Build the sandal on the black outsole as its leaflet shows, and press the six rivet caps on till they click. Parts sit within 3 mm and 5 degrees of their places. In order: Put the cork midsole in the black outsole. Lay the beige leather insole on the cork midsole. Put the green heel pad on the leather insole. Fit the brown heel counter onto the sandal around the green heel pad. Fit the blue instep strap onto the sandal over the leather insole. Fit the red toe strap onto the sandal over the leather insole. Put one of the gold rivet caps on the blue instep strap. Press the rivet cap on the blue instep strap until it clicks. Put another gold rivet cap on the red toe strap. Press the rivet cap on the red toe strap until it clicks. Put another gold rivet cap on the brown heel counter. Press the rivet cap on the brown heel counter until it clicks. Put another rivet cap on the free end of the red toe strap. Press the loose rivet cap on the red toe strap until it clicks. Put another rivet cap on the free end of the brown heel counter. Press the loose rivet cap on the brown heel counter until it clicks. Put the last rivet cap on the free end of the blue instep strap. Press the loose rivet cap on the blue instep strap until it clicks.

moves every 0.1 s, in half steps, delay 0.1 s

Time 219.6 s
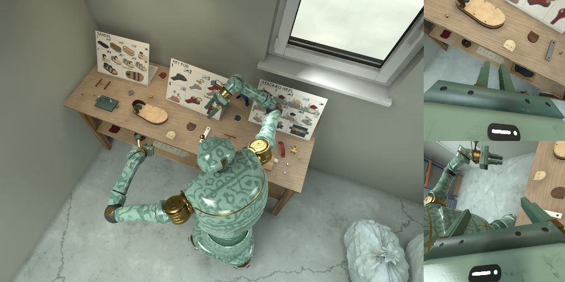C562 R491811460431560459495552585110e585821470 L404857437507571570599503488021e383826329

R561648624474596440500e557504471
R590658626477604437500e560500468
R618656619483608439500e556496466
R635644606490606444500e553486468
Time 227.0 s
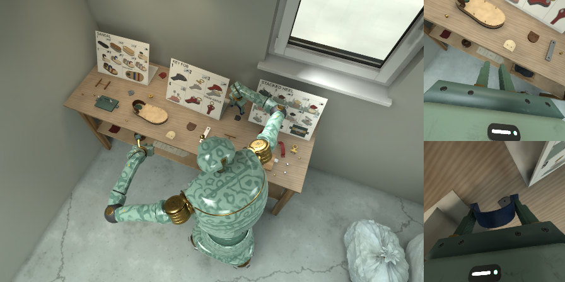C562 R538882515506600507569501428080e592824466 L403857437507571570599503488021e383826329

R468484428
R473482430
R492466442
R516446459
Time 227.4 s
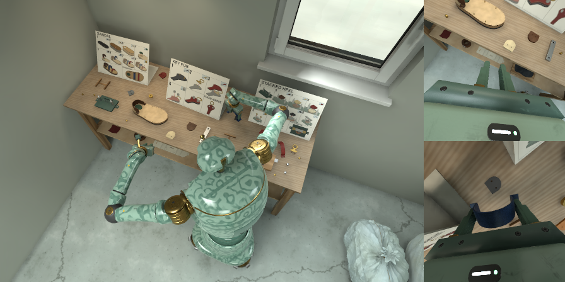C562 R532879500506600506569501428080e595822465 L403857437507571570599503488021e383826329

R542426476
R561414489
R568408494497502501500
R565412495
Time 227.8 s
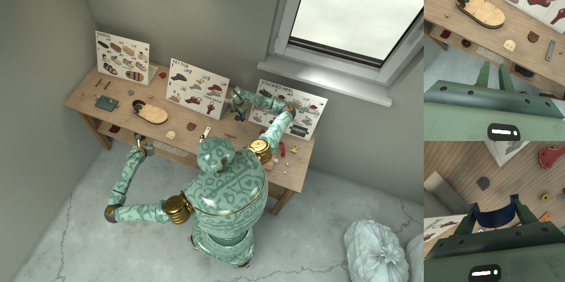C562 R540865496506600506569501428080e602816461 L404857437507571571599503488021e383826329

R541444497
R515478499
hold
hold
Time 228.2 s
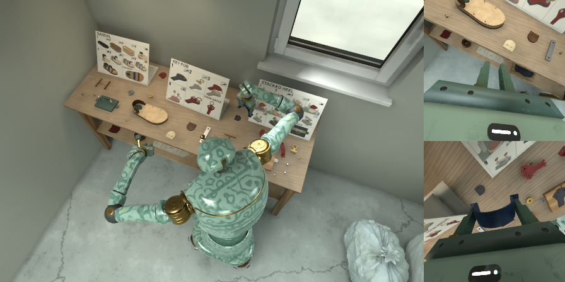C562 R549854495505600505569500427080e608810457 L403857437507571570599503488021e383826329

hold
hold
hold
B502502501
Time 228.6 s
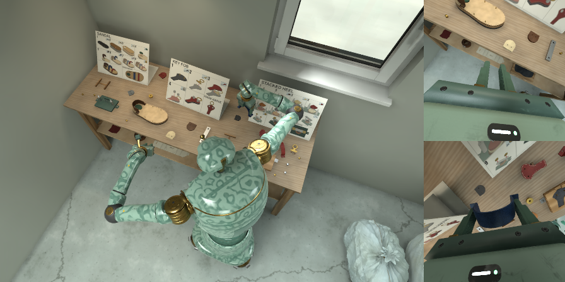C562 R549854495505600505569500427080e608810457 L404857437507571570599503488021e383826329

B506504502
B509505503
B511507504
B513509505
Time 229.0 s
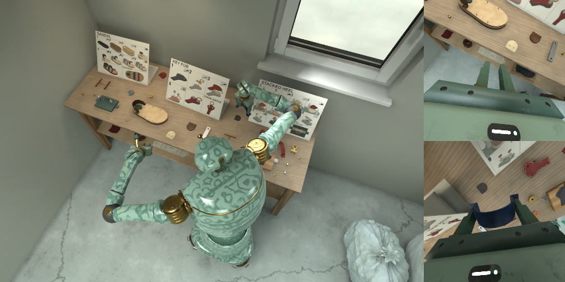C562 R545854496505600506569500428080e606810458 L400857438506571571599503489021e381826329

B516510506
B519511507
B521513508
B523515508
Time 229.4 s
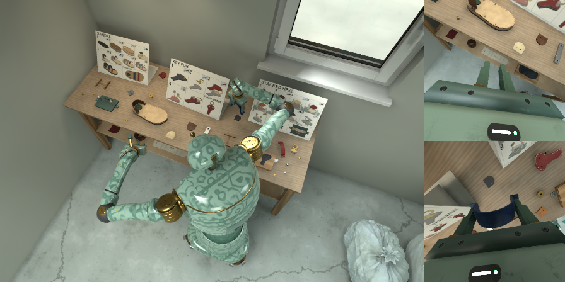C562 R533854501505600506571500429080e593810464 L389857439505571571600503491021e371826330

B524516509
B525516509
B526517510
B528518510
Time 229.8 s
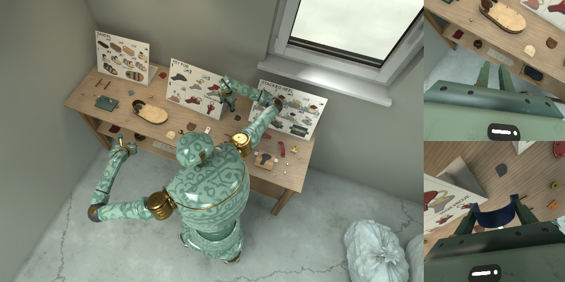C562 R519854505505600506572500431080e582810469 L377857439503571571600503493021e363826330

B528518511
B528518511
B528518511
B528518510
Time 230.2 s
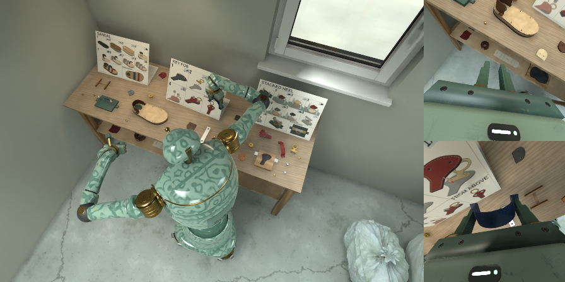C562 R498854510505600506575500433080e561810477 L359857440500571571600503497021e348826330

B528518510
B527517509
B525516509
B523515509
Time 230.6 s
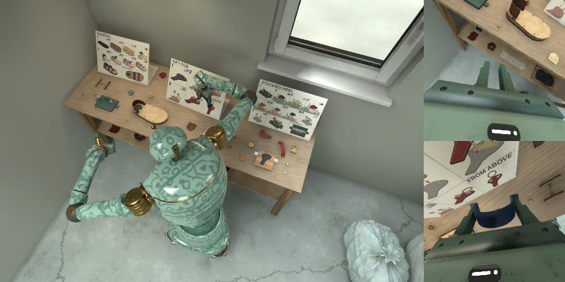C562 R483854514505600506576500435080e549810482 L345858440499571571600503499021e338826330

B522514508
B520513507
B518512507
B515510506
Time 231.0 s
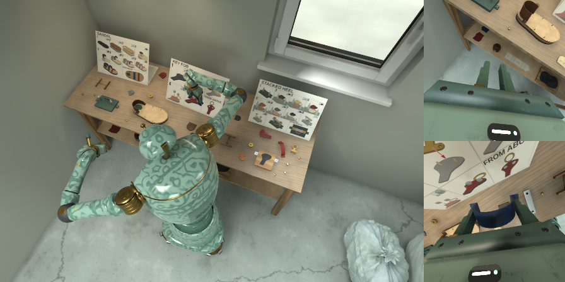C562 R468854517505600506578500437080e532810487 L332858440497571571600503502021e326826330

B513508505
B510506504
B508505503
B505503501
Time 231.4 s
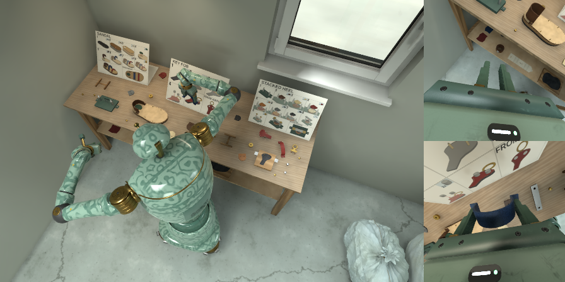C562 R461854518505600506579500438080e526810489 L326857440496571571600503503021e322826329

hold
hold
hold
hold
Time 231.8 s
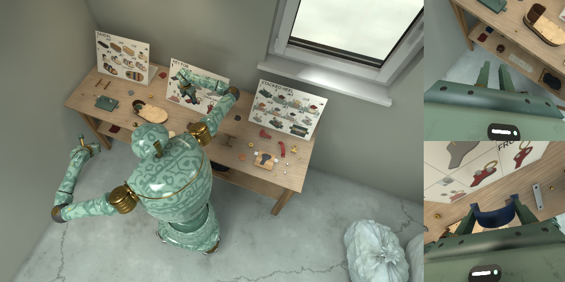C562 R461854518504600506579500438080e525810490 L326857440496571571600503503021e321826330

hold
R481508500500486500500
R464516500500470500500
R456522500500462500500
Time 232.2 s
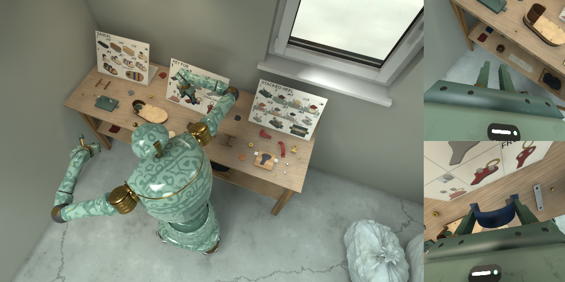C562 R457856518504600506584500446080e522812491 L326857440496571571600503503021e321826330

R456520500500462500500
R456520500500464500500
R454520499502464501500
R454520499502464501500
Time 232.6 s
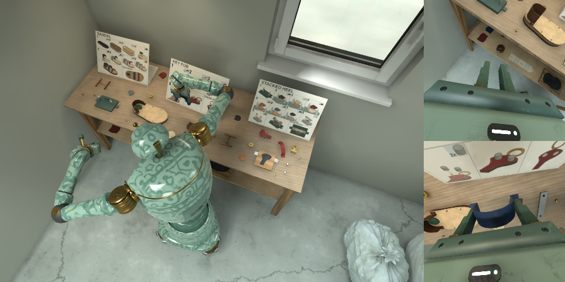C562 R449859518503600507595500468080e517814494 L326857440496571571600503503021e321826330

R456520500500462500500
R456520500500462500500
R456522500500464500500
R456522500500464500500
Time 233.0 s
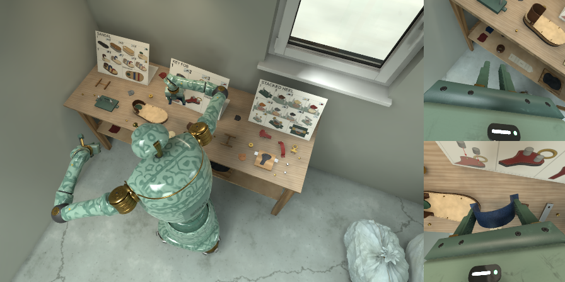C562 R439864518501600508600500495080e510817497 L326857440496571571600503503021e321826330

R456520500502464501500
R456520500502462501500
R456520500499464502500
R456520500499464502500
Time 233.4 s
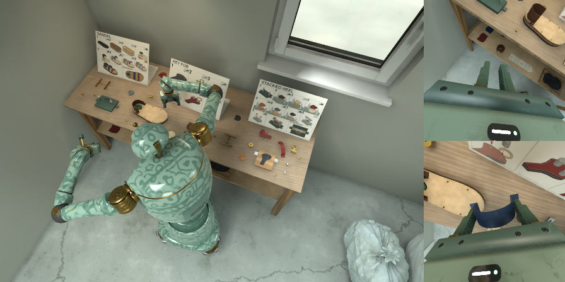C562 R429869518499600508598500522080e502820499 L326857440496571571600503503021e321826330

R456520500502464501500
R456520500502464501500
R454520497500462500500
R454520497500462500500
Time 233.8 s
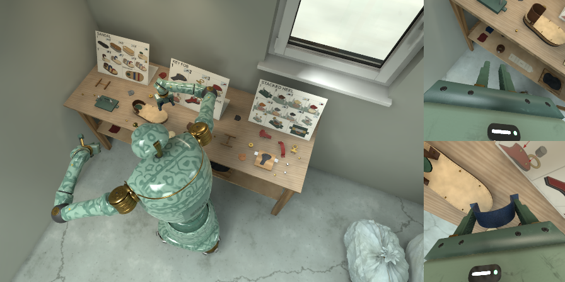C562 R419874518496600507587500550080e492823500 L326857440496571571600503503021e321826330

R456520500500464500500
R456520500502464501500
R456520500502464501500
R456520500500464500500
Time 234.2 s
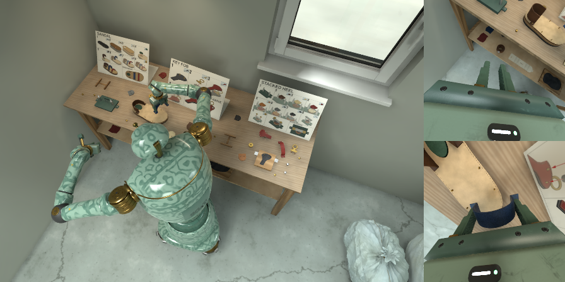C562 R409878518495600506570499571080e484824500 L326857440496571571600503503021e321826330

R456520500499464502500
R456520498499464502500
R460520499502466501500
R475510500502478501500
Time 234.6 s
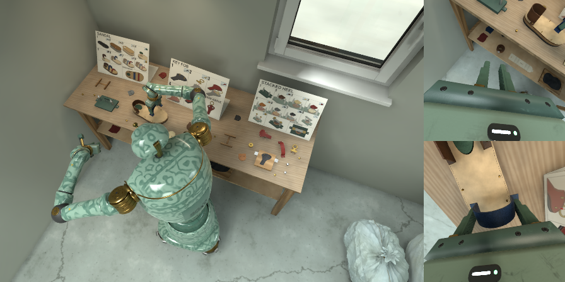C562 R401882518493600504552500585080e477825500 L326857440496571571600503503021e321826330

hold
R501498498
hold
R496500499
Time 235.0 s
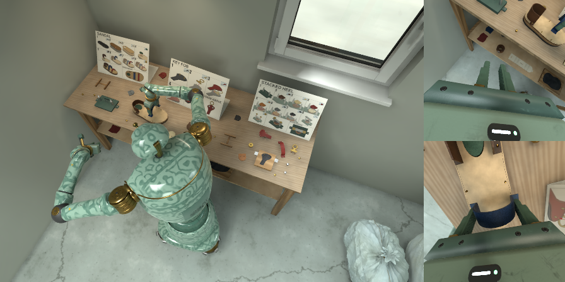C562 R399883518492600505547499588080e474826499 L326857440496571571600503503021e321826330

R477502505
R455506508
R451508508
R458508507
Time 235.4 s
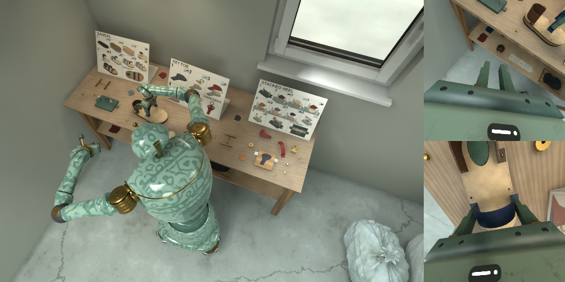C562 R392885519493600504547500588080e469826498 L326857440496571571600503503021e321826330

R475510504
R491514501
R500514500
R500510500
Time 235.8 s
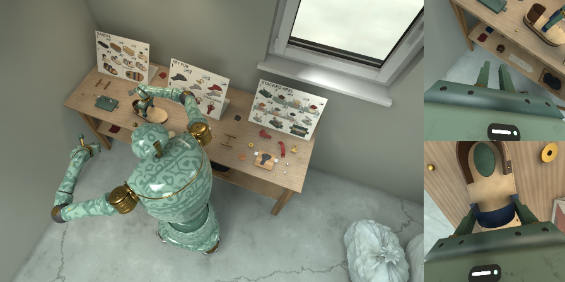C562 R388888520492600504547500588080e462828496 L326857440496571571600503503021e321826330

R500508500
R501508498
R501508498
R501508498
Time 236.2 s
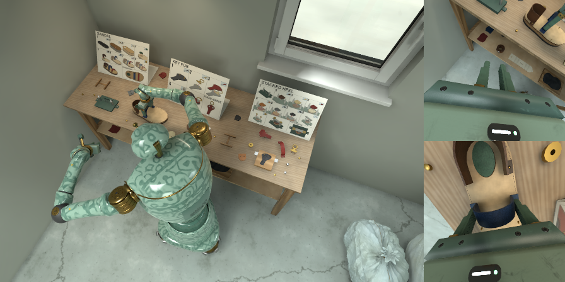C562 R388890520492600505547500588080e462829496 L326857440496571571600503503021e321826330

hold
hold
hold
R500498500500500500519
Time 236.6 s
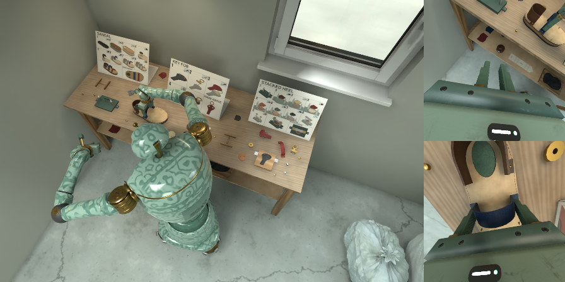C562 R388890520492600505547500588080e462829496 L326857440496571571600503503021e321826330

hold
hold
hold
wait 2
R503476499
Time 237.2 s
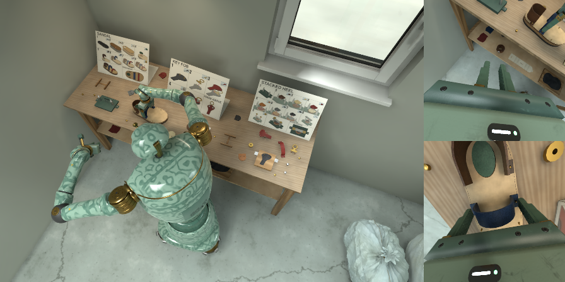C562 R388890520492600504547500588099e461829496 L326857440496571571600503503021e321826330

R504450499501500503500
R511430499506504513500
R519422500511508523500
R523416500516512527500
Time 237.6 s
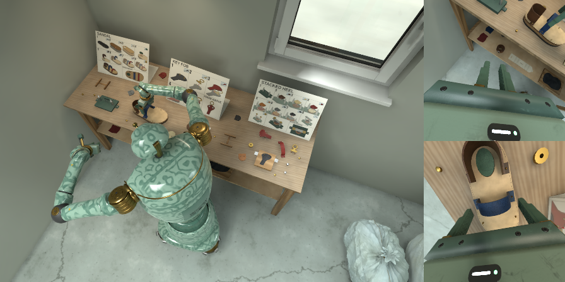C562 R390877520484598509549500587099e470824499 L325857440496571571600503503021e321826330

R525414500517512529500
R525412500517512529500
R525412502518512527500
R525412502518512527500
